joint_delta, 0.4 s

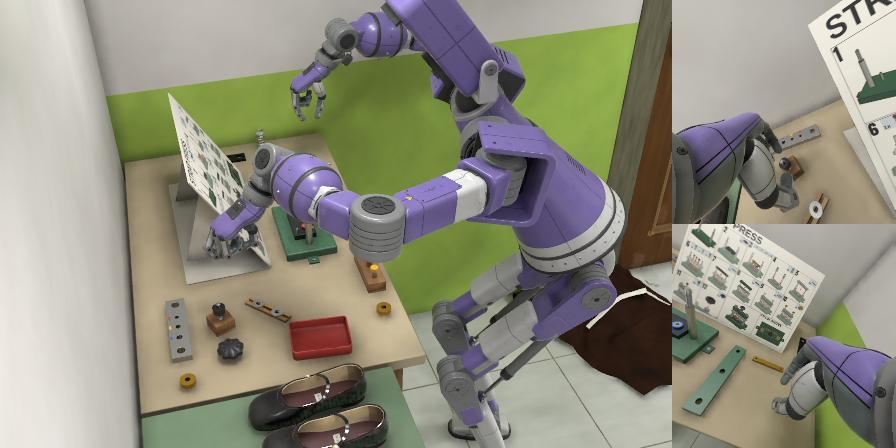R joints 60 84 -16 115 84 -68 19, 474 -350 152, -6 8 -99, 98 18 -5, 11, tips 15 28 124, 15 66 125, 7 43 74, -10 40 66. L joints 131 46 -96 101 59 -86 87, 603 219 141, 0 0 -100, -87 -50 0, 20, tips 17 -22 106, 17 -71 107, 6 -43 74, -10 -40 66. Torso joints 345. Base. Camera 335 1490 1155, 4 -80 -59, -100 -2 -3

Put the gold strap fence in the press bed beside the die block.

R635451413537455445527500t500500500i500500500m500500500r500500500 Li500500500m500500500r500500500 B500500500
